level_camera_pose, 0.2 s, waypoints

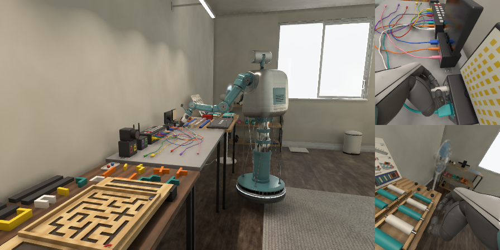R 606 248 2871, -41 90 11, 26 0 96, 9, tips 18 30 106, 18 64 108, 6 43 74. L -84 403 2206, -57 73 39, 7 -43 90, 0, tips 17 -36 106, 18 -57 109, 7 -46 63. Base. Camera 436, 0 18 98, 100 0 0
R652562968459590511526500596009t500500500i500500500m500500500 L479601802443573539507457590000t500500500i500500500m500500500 B500500500

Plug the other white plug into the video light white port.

R651562968459590511526500596009m500500499 L477600802442572538506457590000t506474480i506525479
